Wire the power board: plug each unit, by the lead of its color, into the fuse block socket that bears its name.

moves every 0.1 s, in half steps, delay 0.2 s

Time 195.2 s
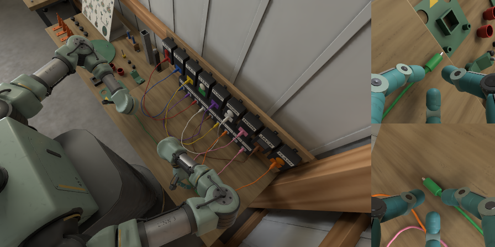C566 R509714271541576450451564559023t500480647i517510646m483509646e522638249 L418714378464577553457436564024t500520647i517490647m483490646e393639390

hold
hold
R498498499
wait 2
R508512488 L492512512500496500500
R517526476500498500500 L485526524500492500500
R523534470 L480536531500490500500
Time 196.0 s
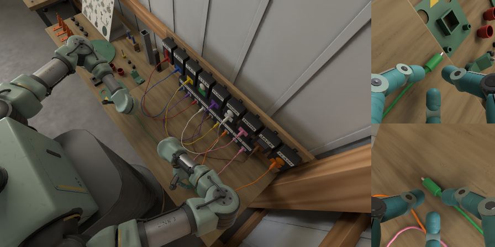C566 R509714271541577451451564559023t500480647i517510646m483509646e522638249 L418713378464577553457436564024t500520647i517490647m483490646e393639390

R523534472 L479534529500492500500
R518528479 L484530520500494500500e471534498
R512524483 L488524515
R505516491 L493516508
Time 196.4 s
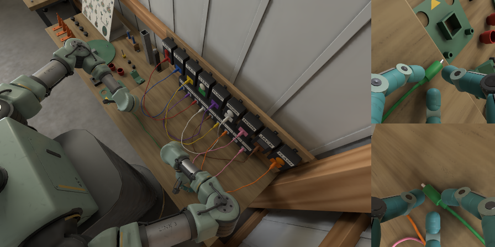C566 R513720267541577451450564558023t500480647i517510646m483509646e523643242 L415719383461577551454436561024t500520647i517490647m483490646e386644391

Rm498503502 Li501497501m499498501
Rt500505500i498502502m502502502 Lt500495500i497499502m502498502
Lm502498502
Rt500505500i498503502m502503502 Lt500495500m502498502
